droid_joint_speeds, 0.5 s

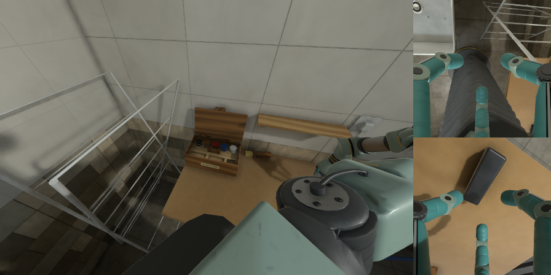R joints 62 112 -120 81 -73 48 -7, 31 -709 95, -3 5 -100, -58 81 5, 55, tips 0 -36 147, 31 18 147, -31 18 147. L joints 146 64 -102 128 -103 123 2, 331 298 516, 26 0 -97, 91 -34 24, 55, tips 0 35 147, 30 -18 147, -31 -18 147. Torso joints 496. Base. Head -38 42. Camera 88 -53 719, 58 -46 -67, -61 -79 0

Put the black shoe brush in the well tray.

[0.15, -0.07, -0.24, -0.14, 0.17, -0.05, -0.15, 0.61, 0.000, 0.000, 0.000, 0.000, 0.000, 0.000, 0.000, 0.000, 0.000, 0.00, 0.00, 0.00, 0.00, 0.00, 0.00, 0.00, 0.61, 0.000, 0.000, 0.000, 0.000, 0.000, 0.000, 0.000, 0.000, 0.000, 0.000, 0.000, 0.000, 0.000, 0.00, 0.00]
